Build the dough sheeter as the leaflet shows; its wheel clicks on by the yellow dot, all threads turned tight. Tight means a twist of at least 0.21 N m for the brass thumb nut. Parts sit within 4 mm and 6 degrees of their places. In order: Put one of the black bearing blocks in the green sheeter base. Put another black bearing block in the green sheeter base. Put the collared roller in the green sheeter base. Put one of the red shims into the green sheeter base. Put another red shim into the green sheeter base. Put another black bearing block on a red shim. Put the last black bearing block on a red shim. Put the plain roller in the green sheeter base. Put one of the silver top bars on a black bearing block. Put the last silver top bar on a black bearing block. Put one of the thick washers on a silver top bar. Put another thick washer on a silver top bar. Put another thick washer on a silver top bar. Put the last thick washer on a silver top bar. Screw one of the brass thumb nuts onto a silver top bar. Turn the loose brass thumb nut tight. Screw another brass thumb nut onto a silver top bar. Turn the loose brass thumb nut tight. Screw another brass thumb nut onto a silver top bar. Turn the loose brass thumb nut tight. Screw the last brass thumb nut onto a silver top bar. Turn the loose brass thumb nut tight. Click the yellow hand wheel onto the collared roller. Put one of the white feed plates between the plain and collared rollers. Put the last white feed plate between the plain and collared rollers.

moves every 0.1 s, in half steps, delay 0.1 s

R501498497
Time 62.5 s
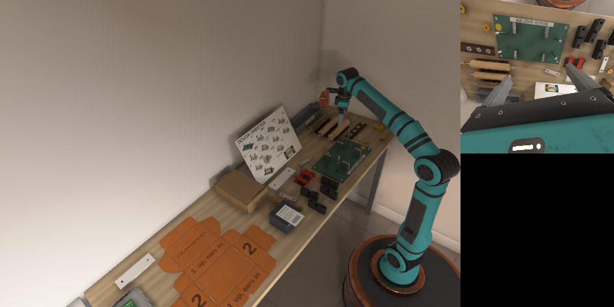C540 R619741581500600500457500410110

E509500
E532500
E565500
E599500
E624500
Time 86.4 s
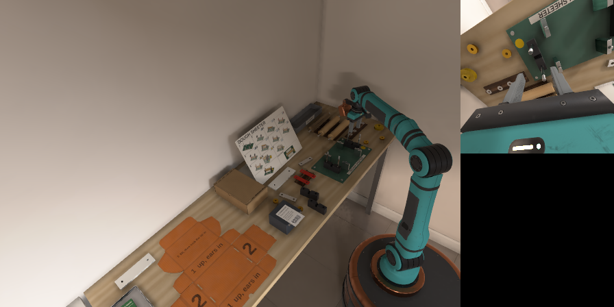C540 R648781609499600499413499450052

R469514596501610498500
R466542602501618498500
R464556604500622500500
R465566600502616500500
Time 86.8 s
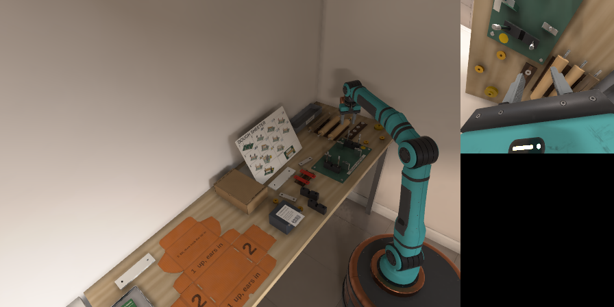C540 R643783626500600499401500515052

R467576594502604500500
R473576573502578499500
R483566547502546499500
R494546521502520499500
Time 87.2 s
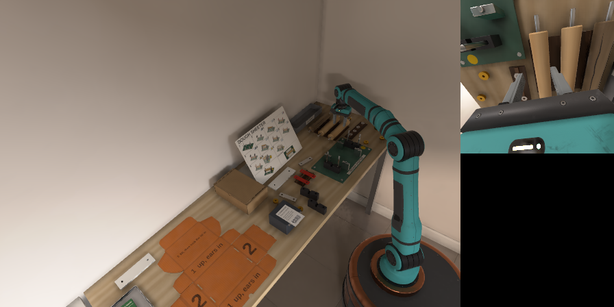C540 R637797642500600499426500567052

R498522504
hold
hold
hold
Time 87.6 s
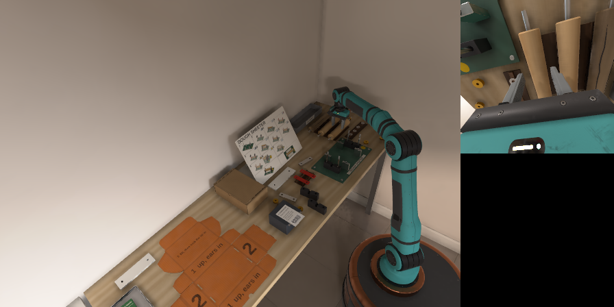C540 R636801643501600500429500571052

R501508499
R499520499
R499534499
R500538497
R500538497
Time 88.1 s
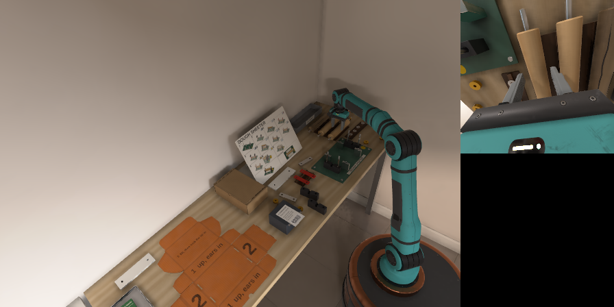C540 R636805643501600500429500570052

R500534497
R500526497
R501516499
R501506499
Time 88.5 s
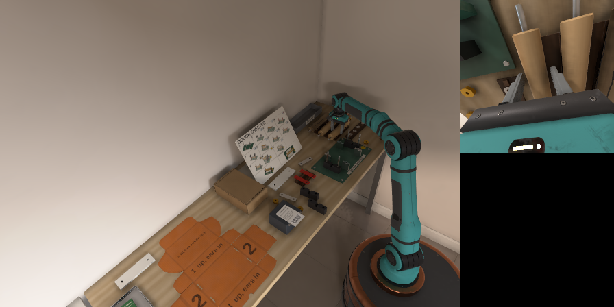C540 R636811643501600500429500570052

hold
R501498496500500500480
hold
hold
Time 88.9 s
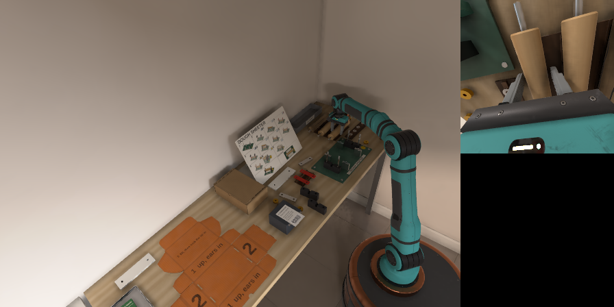C540 R636813643501600500429500570052

hold
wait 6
R500476497
R501454496
R500418489501500501500
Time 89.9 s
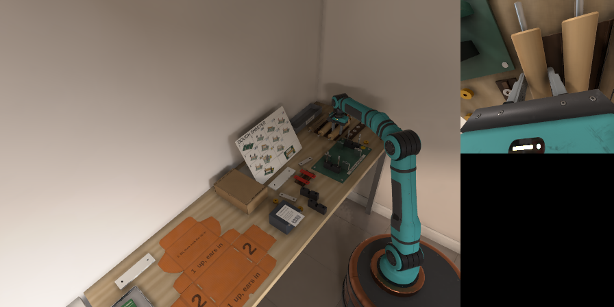C540 R636812643500600500429501570041

R497392477
R492382452
R486388426503500503500
R481410401
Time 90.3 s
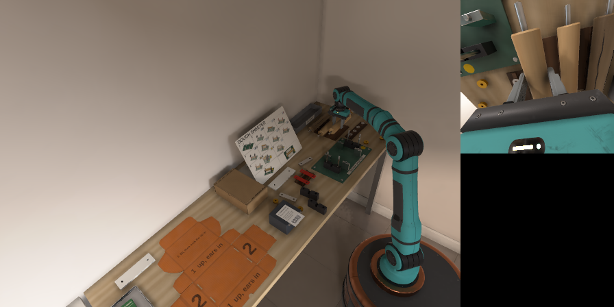C540 R636797640500600500429500570041

R478428384503500503500
R475446375504500501500
R476456371506500503500
R475460370
